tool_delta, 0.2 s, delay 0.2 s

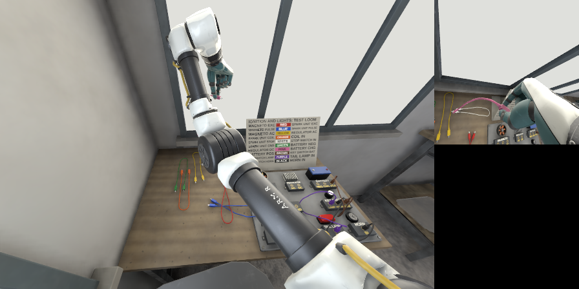R -1 215 557, 0 100 -6, 43 5 90, 0, tips 16 37 123, 16 59 125, 7 45 63, -10 43 56, -22 42 51. Base. Camera 664, 0 64 77, 100 -1 0

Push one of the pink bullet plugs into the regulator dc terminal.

R500500488500500500499t501509497i502490497m500500501r500500500l500500500 B500500500
